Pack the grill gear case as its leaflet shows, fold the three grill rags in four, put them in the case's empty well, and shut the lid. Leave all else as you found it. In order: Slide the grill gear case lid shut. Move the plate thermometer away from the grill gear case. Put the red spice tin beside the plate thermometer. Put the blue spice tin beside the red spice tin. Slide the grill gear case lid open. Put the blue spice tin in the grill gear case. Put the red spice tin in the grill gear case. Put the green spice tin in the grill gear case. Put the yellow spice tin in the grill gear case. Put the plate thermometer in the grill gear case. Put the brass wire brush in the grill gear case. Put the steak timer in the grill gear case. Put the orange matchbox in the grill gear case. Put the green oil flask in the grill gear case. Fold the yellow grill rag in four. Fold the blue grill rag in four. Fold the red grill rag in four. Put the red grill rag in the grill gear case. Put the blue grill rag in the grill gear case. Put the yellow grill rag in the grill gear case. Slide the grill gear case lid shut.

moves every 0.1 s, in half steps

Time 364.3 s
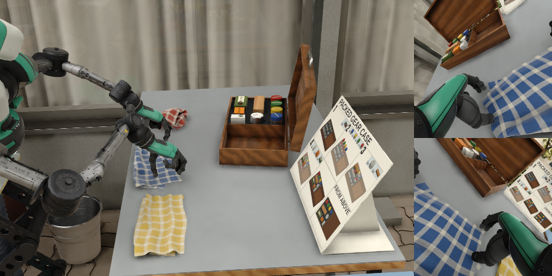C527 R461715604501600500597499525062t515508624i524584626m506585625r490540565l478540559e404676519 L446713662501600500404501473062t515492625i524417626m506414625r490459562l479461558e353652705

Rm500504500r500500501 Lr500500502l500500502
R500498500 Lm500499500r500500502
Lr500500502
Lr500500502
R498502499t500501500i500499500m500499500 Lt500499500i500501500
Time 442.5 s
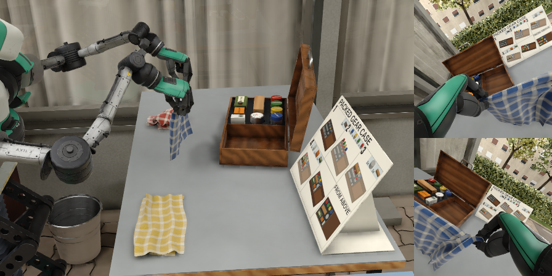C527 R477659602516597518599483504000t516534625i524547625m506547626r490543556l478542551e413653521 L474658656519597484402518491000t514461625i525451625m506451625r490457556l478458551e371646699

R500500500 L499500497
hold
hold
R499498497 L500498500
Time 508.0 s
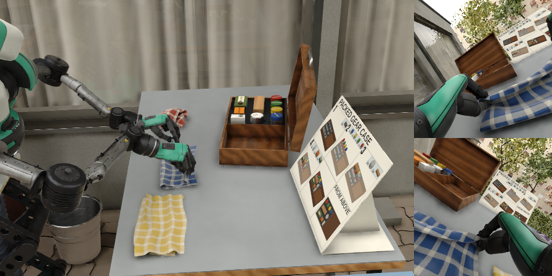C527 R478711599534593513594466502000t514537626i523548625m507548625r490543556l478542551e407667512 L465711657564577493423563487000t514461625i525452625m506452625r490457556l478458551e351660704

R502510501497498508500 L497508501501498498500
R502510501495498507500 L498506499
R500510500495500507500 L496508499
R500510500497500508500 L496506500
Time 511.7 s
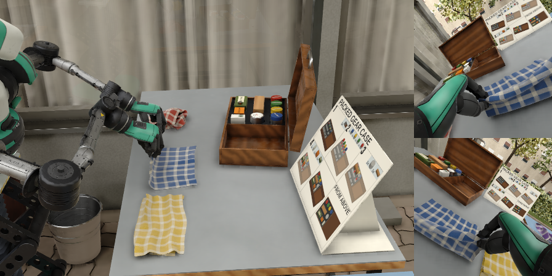C527 R452692597514598515599486505000t514537626i523548625m507548626r490543556l478542551e408660505 L450703656531594488405530490000t514461625i525452625m506451625r490457556l478458551e344647708

R474498497 L482490498500502511500
R475504499499500502500 L482494498498502512500
R477506500499500504500e501498498 L479496499498502512500
R477508500e501498498 L479502499500502511500
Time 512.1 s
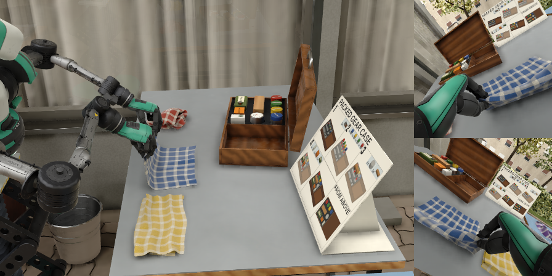C527 R446693597512598514599487505000t514537626i523548625m507548626r490543556l478542551e408661504 L446702655523596487403522491000t514461625i525452625m506451625r490457556l478458551e343645708

R477508498499500502500 L479504499500500511500
R477510498501500503500 L477508498498500510500
R479510499500500504500 L477512500499502508500
R479510499 L477514500501502509500
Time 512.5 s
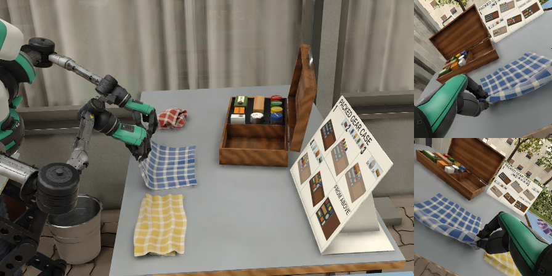C527 R442695597510598515599489505000t514537626i523548625m507548626r490543556l478542551e407662504 L441704655516598487402516492000t514461625i525452625m506451625r490457556l478458551e341644708

R479510499499500504500 L477514498501502509500
R481510499 L479512499499500508500
R483508500499498502500 L481512499499500508500
hold
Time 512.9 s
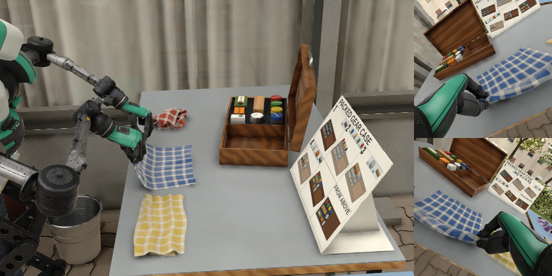C527 R438697597508599514599491505000t514537626i523548625m507548626r490543556l478542551e407663503 L437707655511599487401510492000t514461625i525452625m506451625r490457556l478458551e340643709

L494502498
L498500499
hold
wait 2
R504500500 L504500500499500497500
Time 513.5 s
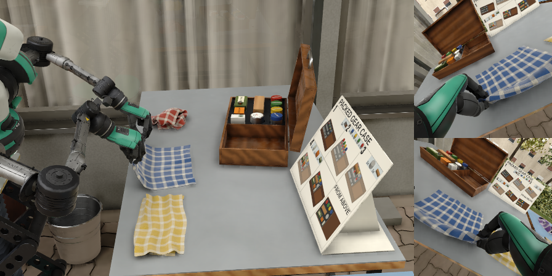C527 R437697597508599514599491506000t514537626i523548625m507548626r490543556l478542551e406663503 L436707655510599487401509493000t514461625i525452625m506451625r490457556l478458551e339643709

R508500501501502498500 L506500500500500494500
R513502500 L508500501501500492500
R513502500499500497500 L508500501501498492500
R515500501500500496500 L508500501501498492500
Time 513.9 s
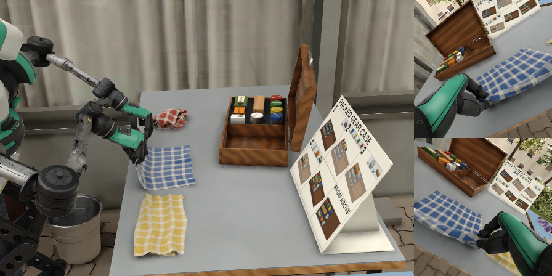C527 R440698596509599514599490505000t514537626i523548625m507548626r490543556l478542551e407663504 L438707655515598487401514492000t514461625i525452625m506451625r490457556l478458551e339643709

R515500501 L507500498501498492500
R516500502501500496500 L506500500501500492500
R517502500500500496500 L508500501499500491500
R516502502 L510500502499498491500
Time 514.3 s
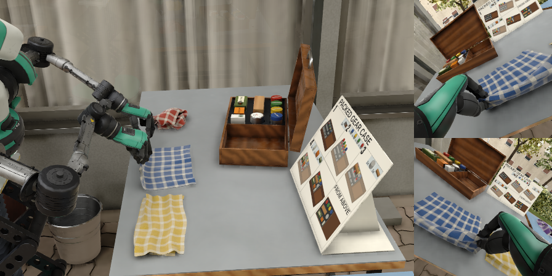C527 R443698597512598514599487505000t514537626i523548625m507548626r490543556l478542551e407663504 L440707655520597487402519492000t514461625i525452625m506451625r490457556l478458551e339643709

R515502501499502497500 L508500501501498492500
R516500502501502496500 L508500501501498492500
R516502502e502494501 L508500501501500492500
R515502499499500497500 L508500501501500492500
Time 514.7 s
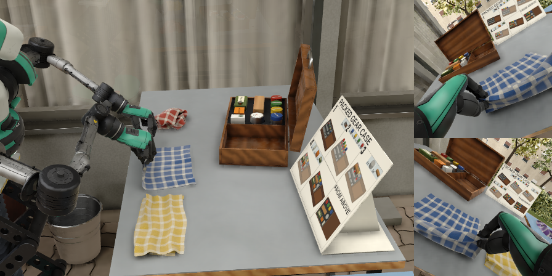C527 R447698597514598514599485504000t514537626i523548625m507548626r490543556l478542551e407663504 L442707655526596488404525491000t514461625i525452625m506451625r490457556l478458551e340644708

R515502499499500497500 L508500501501498492500
R515504501 L508500501501498492500
R516506502501500498500 L508502501501498492500
R516504502 L506502500501498492500
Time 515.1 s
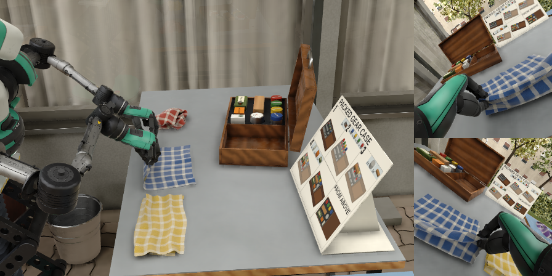C527 R450699597515598513599484504000t514537626i523548625m507548626r490543556l478542551e407663505 L444708656532594488405531490000t514461625i525452625m506451625r490457556l478458551e340645708

R515504501499500497500 L506502500501498492500
R515504501 L506500500501500492500
R515506499499502497500 L508500501501500492500
R515506499 L508502501499498491500
